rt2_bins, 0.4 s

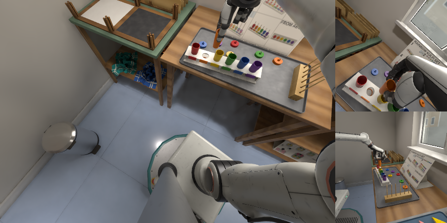R 532 337 177, 1 0 -100, 93 36 0, 30, tips 21 40 176, 34 92 178, 9 92 177, -14 61 79, -31 60 72. Base. Camera -16 193 550, 28 23 -93, 63 -78 0

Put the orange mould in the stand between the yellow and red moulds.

0 118 146 92 129 127 117 227 128 130 127 128 127 127 128 126 128 128 128 128 128 128 128 128 128 128
